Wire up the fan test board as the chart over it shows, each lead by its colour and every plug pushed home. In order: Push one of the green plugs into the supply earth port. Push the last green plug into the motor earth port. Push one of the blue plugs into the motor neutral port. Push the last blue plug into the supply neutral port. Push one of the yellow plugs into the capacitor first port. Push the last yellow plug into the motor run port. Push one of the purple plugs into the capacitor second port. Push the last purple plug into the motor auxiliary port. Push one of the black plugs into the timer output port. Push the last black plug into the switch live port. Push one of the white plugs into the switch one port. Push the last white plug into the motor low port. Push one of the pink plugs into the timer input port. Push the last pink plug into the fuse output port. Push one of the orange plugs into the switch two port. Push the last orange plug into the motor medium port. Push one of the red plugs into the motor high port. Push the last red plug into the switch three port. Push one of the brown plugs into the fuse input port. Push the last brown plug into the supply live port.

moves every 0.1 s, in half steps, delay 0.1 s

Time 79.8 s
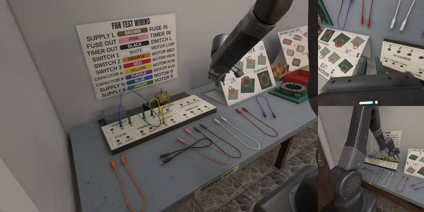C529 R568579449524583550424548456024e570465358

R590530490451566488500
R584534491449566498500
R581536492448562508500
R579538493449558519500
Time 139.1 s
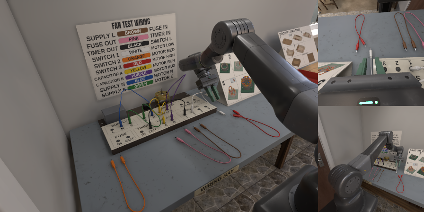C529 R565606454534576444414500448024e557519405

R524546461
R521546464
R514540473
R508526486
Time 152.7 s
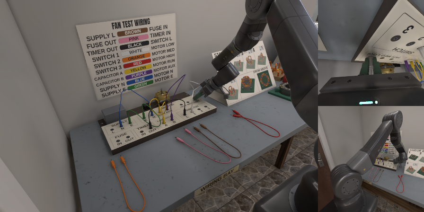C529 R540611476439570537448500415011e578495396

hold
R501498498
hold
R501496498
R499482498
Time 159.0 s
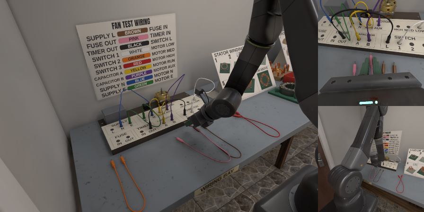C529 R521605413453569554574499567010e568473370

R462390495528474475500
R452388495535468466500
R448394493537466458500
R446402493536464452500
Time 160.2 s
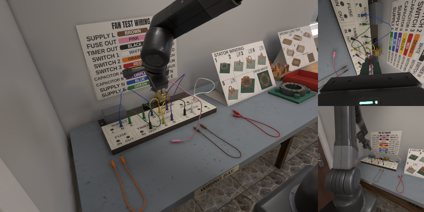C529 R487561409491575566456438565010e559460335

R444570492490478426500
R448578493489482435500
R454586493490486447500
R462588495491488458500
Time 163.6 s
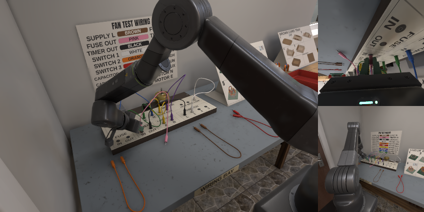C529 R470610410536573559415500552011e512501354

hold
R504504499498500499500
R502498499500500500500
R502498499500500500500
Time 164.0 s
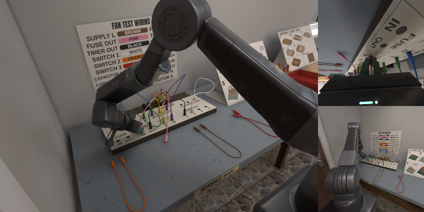C529 R470610410536572559415500552010e512501354

hold
hold
R502498499500500500514
hold
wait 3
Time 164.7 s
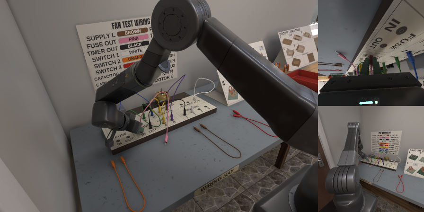C529 R470610410536572559415500552020e512501354

hold
R501490496
R496476491
R488454478
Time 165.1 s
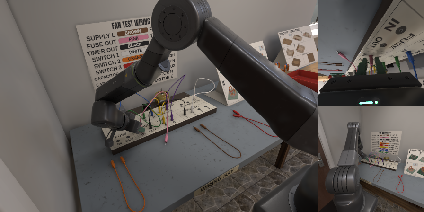C529 R470609410536572559415501552024e512500354

R479428465
R475406456
R478394454501498502500
R488398463509494507500
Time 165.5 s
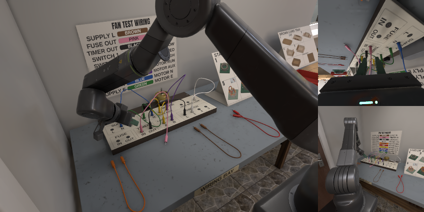C529 R465592402536572559415500552024e515493348

R505412481521488514500
R520430495528480525500
R531444507531472532500
R534456512528464539500
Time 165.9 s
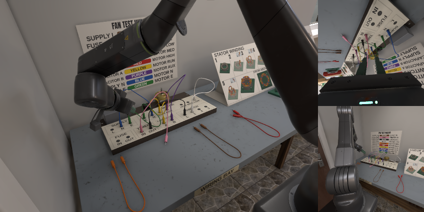C529 R466575399519566573411481540024e525479338

R534462514522458546500
R534470512512456547500
R533478507499456548500
R530488504488456542500
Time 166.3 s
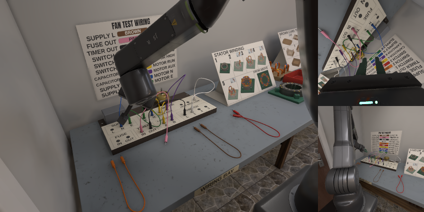C529 R473568402474554580415448509024e544466332

R529494502479460536500
R525502499476468524500
R519504499480480513500
R512504501483488508500
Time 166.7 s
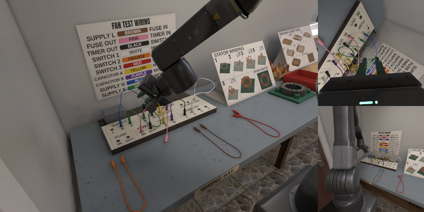C529 R479567402442556559429429497024e559459333

R508504500485488508500
R508504500488488507500e505500504
R514510502478484504500
R518518503464478502500
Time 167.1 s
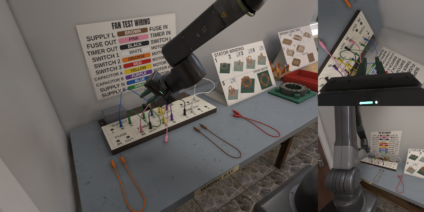C529 R480568402435558549433426499024e561459334

R525530507452476495500
R529542506444474484500
R534554505442474469500
R540564507442478456500
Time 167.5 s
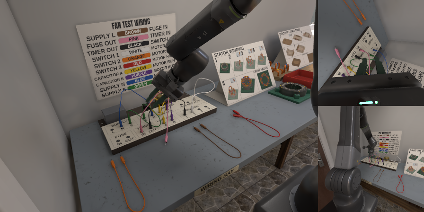C529 R486576404434575512427433513024e560462342

R541572508445482445500
R541578508453486439500
R537572508465490442500
R529562506474494451500
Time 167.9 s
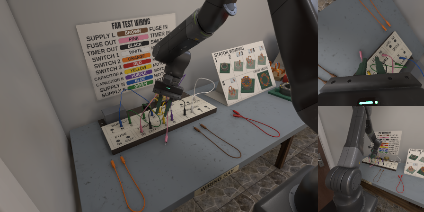C529 R495593406475592471404480521024e545477362

R522542502485496466500
R515526500491498479500
R508510500497500489500
hold
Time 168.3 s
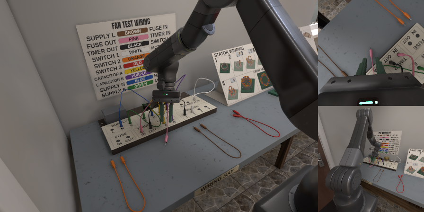C529 R499600407492593463402499520024e539484367

R501500498
hold
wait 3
R500514492500498500500
R498534485
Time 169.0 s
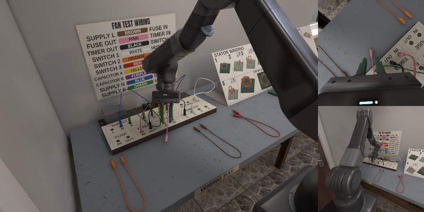C529 R499600407493593463402500521024e539485367

R495552480502496501500
R496558478504496501500
R497554480
R499542483502498499500
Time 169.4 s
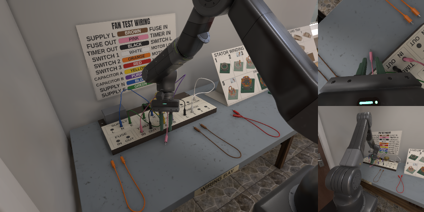C529 R497610403493593464402500518024e535488368

R501528490
R502516494
hold
hold
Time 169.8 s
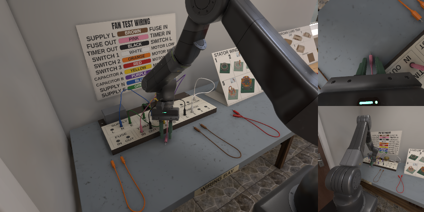C529 R497617401494594465401500517024e532491369

R502498501499500502476
hold
hold
hold
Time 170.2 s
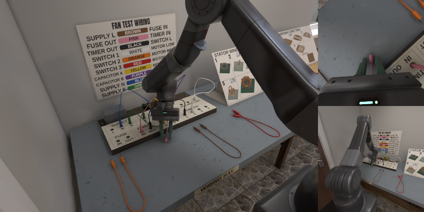C529 R497617401494593465401500517024e532491369

hold
hold
hold
hold
R502480501
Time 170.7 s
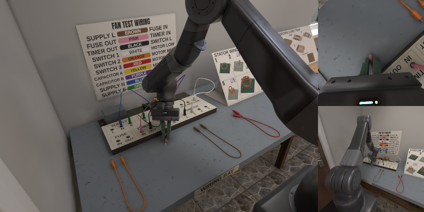C529 R497617401494593465401500517010e532491369

R502456501502500501500
R499424502503500503500
R495402503506500510500
R485392502511502526500
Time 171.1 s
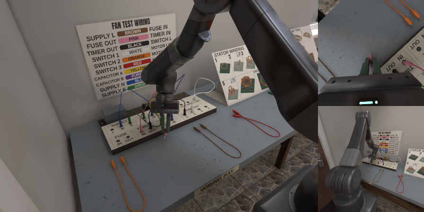C529 R497606402492594466402498517010e535486366

R475392501521506543500
R467392499534508557500
R461394497542512564500
R459400499551516562500
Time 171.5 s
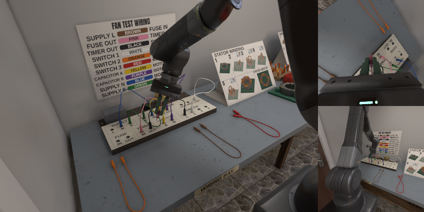C529 R489580402453588490412455517010e554466349

R460408501555520555500
R466422503556524543500
R472436504553526532500
R476454504547526518500
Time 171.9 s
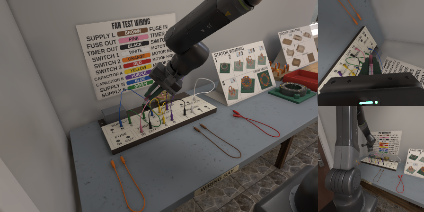C529 R482563402429563531434425504010e565458334

R479468502541526510500
R483478501530522504500e497498489
R489488501521516500500e498500499
R491488504515514498500
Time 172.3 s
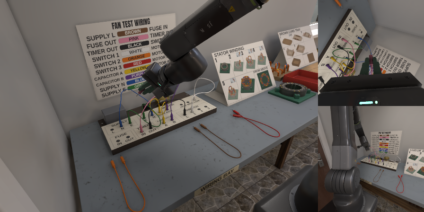C529 R478559403435551556437423497010e564457330

R489492501513512498500
R485492502518520495500
R478496504525532486500
R472502504526544474500
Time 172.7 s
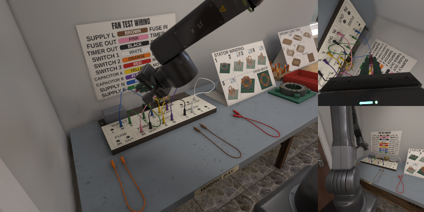C529 R475557404444546569434425496010e561458329

R470514504520552466500
R470526502511556462500
R473538501501556459500
R476546497491554460500
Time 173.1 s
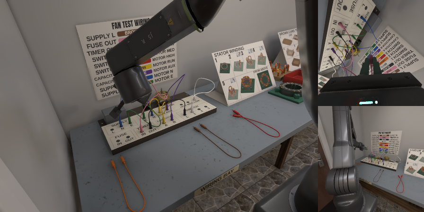C529 R468562404487546588418445517010e543466331

R476550497481550463500
R476554497476544468500
R475558499471540471500
R475564499468536474500
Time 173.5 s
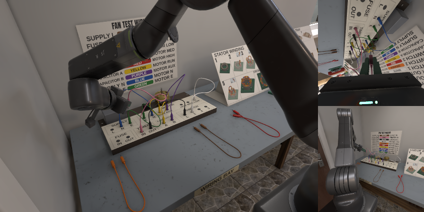C529 R462573403530556577419472552011e521483338

R477570500468530481500
R480574498473522486500
R488576499482514491500
R494574498489508495500
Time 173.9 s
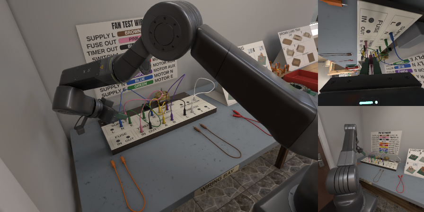C529 R457589403553565555430497571011e507503347

R501564498
R502548499
R502530499
R502516501
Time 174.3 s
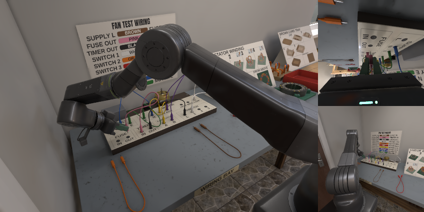C529 R456602403555565552431500573011e502514351

R502506501
hold
hold
hold
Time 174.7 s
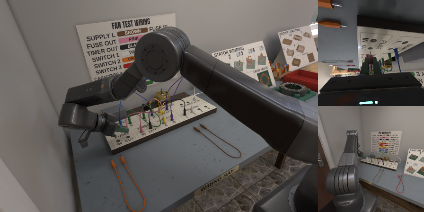C529 R456604403555566552431500573011e501515351

R502498499
hold
hold
hold
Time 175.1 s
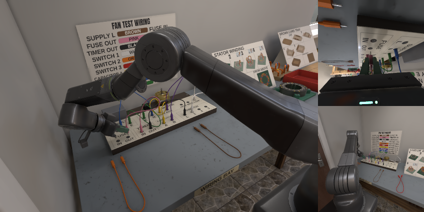C529 R456604403555566552431500573011e501515351

hold
hold
hold
hold
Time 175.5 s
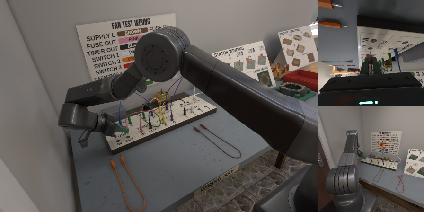C529 R456604403555566552431500573011e501515351

hold
R501502496501500498500
R499506496501500496500
R499508496
R501508498
R502510499
